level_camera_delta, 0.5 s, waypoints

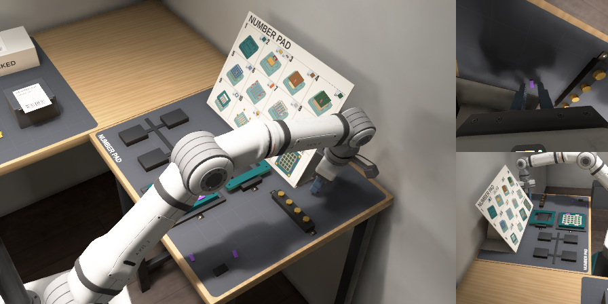R 225 961 897, -24 96 14, -50 0 -86, 22. Camera 985, 0 69 73, 100 0 0

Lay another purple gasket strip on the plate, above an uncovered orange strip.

R500507500500500500478
